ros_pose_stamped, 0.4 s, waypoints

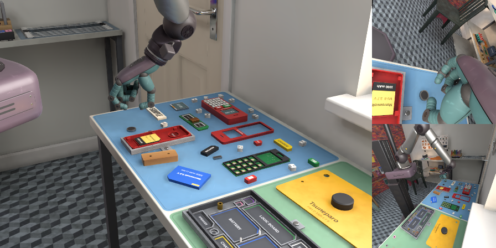R 449 -16 58, 0 1 -100, -58 81 0, 15, tips 17 26 107, 17 68 108, 6 44 74, -10 40 66, -22 39 60. Base. Camera -260 -647 450, 76 51 -41, 56 -83 0
pose: {position: {x: 0.4491, y: -0.0159, z: 0.0582}, orientation: {x: -0.307, y: 0.952, z: 0.004, w: 0.003}}
gripper: {position: 0.0147}
thumb: {thumb_x: 0.0168, thumb_y: 0.0260, thumb_z: 0.1067}
index: {index_x: 0.0171, index_y: 0.0679, index_z: 0.1078}
middle: {middle_x: 0.0062, middle_y: 0.0435, middle_z: 0.0741}
ring: {ring_x: -0.0099, ring_y: 0.0402, ring_z: 0.0661}
little: {little_x: -0.0217, little_y: 0.0394, little_z: 0.0595}
base: {forward: 0.0000, left: 0.0000, turn_left: 0.000}

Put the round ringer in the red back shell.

pose: {position: {x: 0.4544, y: 0.0007, z: 0.0332}, orientation: {x: -0.438, y: 0.899, z: 0.000, w: 0.004}}
gripper: {position: 0.0151}
thumb: {thumb_x: 0.0170, thumb_y: 0.0262, thumb_z: 0.1058}
index: {index_x: 0.0166, index_y: 0.0676, index_z: 0.1078}
middle: {middle_x: 0.0062, middle_y: 0.0437, middle_z: 0.0739}
ring: {ring_x: -0.0100, ring_y: 0.0402, ring_z: 0.0658}
little: {little_x: -0.0215, little_y: 0.0394, little_z: 0.0596}
base: {forward: 0.0003, left: 0.0000, turn_left: 0.000}
